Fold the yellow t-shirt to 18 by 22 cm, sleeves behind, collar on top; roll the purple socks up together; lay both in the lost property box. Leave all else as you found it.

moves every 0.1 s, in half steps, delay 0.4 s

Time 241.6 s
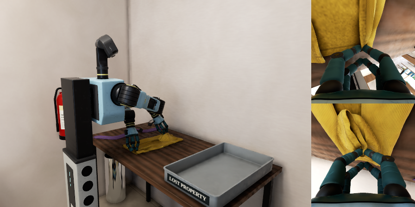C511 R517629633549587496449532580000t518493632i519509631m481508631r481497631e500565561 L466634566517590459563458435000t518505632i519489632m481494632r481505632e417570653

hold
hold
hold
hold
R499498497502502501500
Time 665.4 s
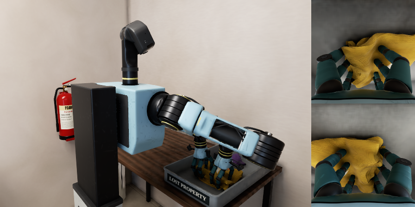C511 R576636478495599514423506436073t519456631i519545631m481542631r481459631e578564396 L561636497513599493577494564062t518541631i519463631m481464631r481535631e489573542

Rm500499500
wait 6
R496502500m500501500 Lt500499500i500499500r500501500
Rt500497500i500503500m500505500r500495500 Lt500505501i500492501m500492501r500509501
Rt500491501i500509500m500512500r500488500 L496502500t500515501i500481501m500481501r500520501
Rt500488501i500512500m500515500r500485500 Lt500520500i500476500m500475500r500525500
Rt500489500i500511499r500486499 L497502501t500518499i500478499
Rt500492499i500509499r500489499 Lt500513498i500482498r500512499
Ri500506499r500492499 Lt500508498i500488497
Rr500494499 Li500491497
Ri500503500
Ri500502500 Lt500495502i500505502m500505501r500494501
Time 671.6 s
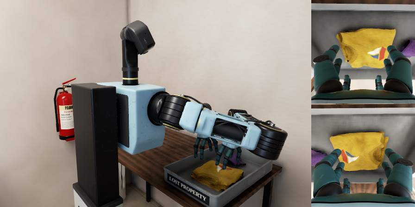C511 R584614481491599511423501436097t519443631i519557631m481556631r481444632e581557399 L565614504509599489577500564108t518562631i519438631m481438631r481562631e492563546

R514502487502500504500t500512500i500489500m500489500r500510500 L497502526496500495500t500488500i500512500m500511500r500488500
R515504486504500505500t500505500i500489500m500489500r500511500 L496504528496500495500t500488500i500512500m500511500r500488500
R515506486505500503500t500505500i500496500m500496500 L496506528496500495500t500489500i500511500m500511500r500489500
R512506486505500503500t500503500i500496500m500496500r500504500 L497508526495500497500t500495500i500505500m500510500r500495500
R512508486505500503500t500502500 L495510525493500496500t500496500i500505500m500504500r500496500
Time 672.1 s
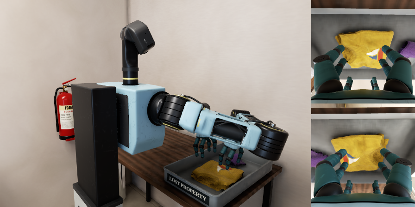C511 R586614480490599512423500436071t519457631i519545631m481545631r481455632e580557397 L565614507510599487577500564080t518548631i519452631m481450631r481548631e490563547

R510512487504500505500t500507499i500489498m500489498r500509498 L494512522494500494500t500499500i500501500m500501500r500499500
R509516489504500505500t500503500i500496499m500496499r500505499 L494516519t500495499i500508499m500506499r500492499
R505520491t500508499i500488498m500488498r500513498 L495520513498500496500t500499500i500501500m500501500r500499500
R504522493503500502500t500497501i500503501m500503501r500497501 L496524511t500495499i500507499m500508499r500493499
R501524494i500504501m500504501r500495501 L497526510497500498500t500502500i500498500m500499500r500502500
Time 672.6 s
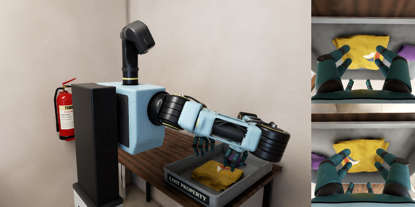C511 R590616477487598516423500436056t519464631i519537631m481537631r481463632e579557394 L565616513513598483577501564057t518536631i519463631m481463631r481537631e487565551

R500524496 L496526507m500499500
R499526497t500498500r500496500 L495526504
R499526497502500501500 L496524502499500497500
R498524499 L496524502
R498518499 L497520501
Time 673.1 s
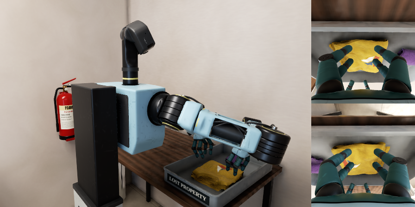C511 R591621475484597518424500435050t519466631i519533631m481533631r481467631e578558392 L564621516515597481577500564049t518533631i519468631m481467631r481533631e484567552

R498514499 L497514501498500499500
hold
L497502501
hold
hold
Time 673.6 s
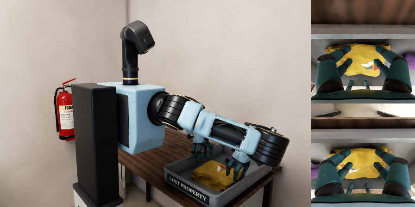C511 R592626475483597519424500435053t519465631i519535631m481535631r481465631e578559392 L564626516516597480577500564054t518535631i519465631m481465631r481535631e483570552

hold
R497500501
R497502501 L497502501
R496504502 L498504499
R496508502502502501500 L498508499
R496510502 L498510499
R496510502 L498510499
R494510503 L497510498
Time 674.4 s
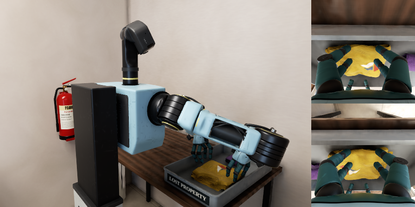C511 R592627474483597519424500436053t519465631i519535631m481535631r481465631e578560392 L564627516516597480577500564054t518535631i519465631m481465631r481535631e482570552

R494510503 L498510496
R494510503 L499512497501498498500
R496510502 L499512497
R496510502501500498500 L498510499
R496510502 L498510499500500500500
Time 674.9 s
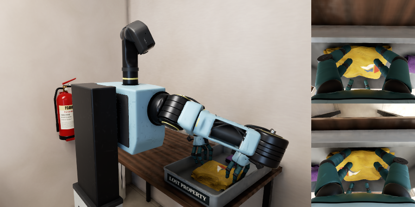C511 R591629475483596520423500436053t519465631i519535631m481535631r481465631e578561392 L565629516516597480577500564054t518535631i519465631m481465631r481535631e482571551

R495510504 L499510497
R494510503 L499512497
R494510503 L499510497
R495510502 L499510497
R496508502 L499508497
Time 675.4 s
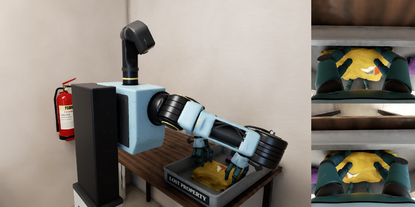C511 R591632476483597520423500436053t519465631i519535631m481535631r481465631e577562393 L565632515517597480576500564054t518535631i519465631m481465631r481535631e483572550

R496506502 L499508497
R496504502
hold
hold
hold
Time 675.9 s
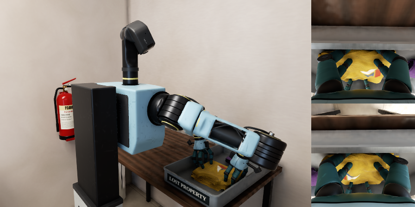C511 R590634476483597520423500436053t519465631i519535631m481535631r481465631e577563394 L565634515517597480577500564054t518535631i519465631m481465631r481535631e483573549

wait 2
R496498502 L498498499
R494498503 L502498497
R493498505 L503498495
R493500505 L503500495
R493500505 L500500496
R493500505 L500500496
